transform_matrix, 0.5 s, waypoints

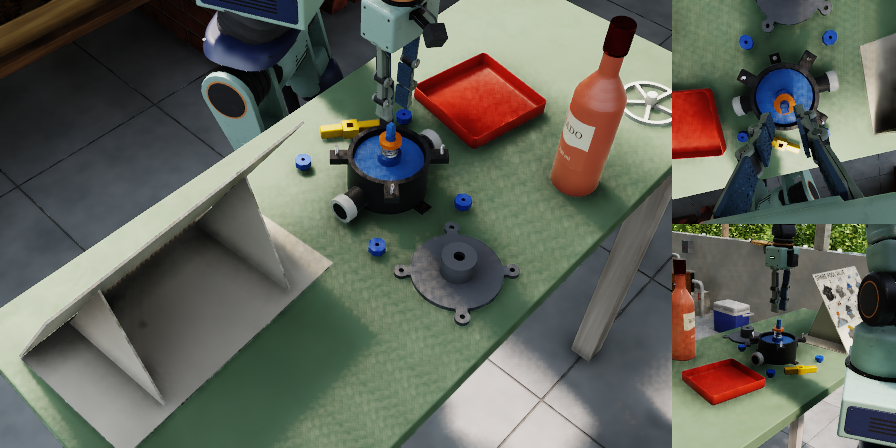R 339 -331 183, 0 -1 -100, -40 -92 1, 29. Camera 590 -1219 992, -23 60 -77, 93 36 0
matrix: 0.915 -0.403 0.004 0.339 -0.403 -0.915 -0.011 -0.331 0.008 0.009 -1.000 0.183; gripper: 0.029

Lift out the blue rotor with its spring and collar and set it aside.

matrix: 0.915 -0.403 0.002 0.338 -0.403 -0.915 -0.008 -0.331 0.005 0.007 -1.000 0.137
